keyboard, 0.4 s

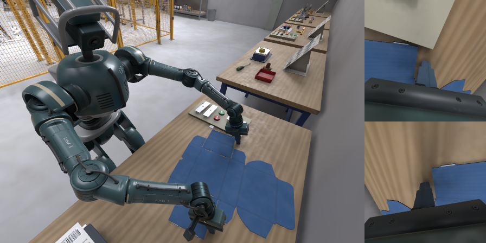R 138 677 182, 31 94 -16, -85 35 40, 0. L 343 682 607, 31 94 -13, 85 -34 -41, 0. Base. Camera 697, 3 67 74, 100 -5 0

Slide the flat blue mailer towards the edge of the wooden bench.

R> f2 s1 L> f2 e1
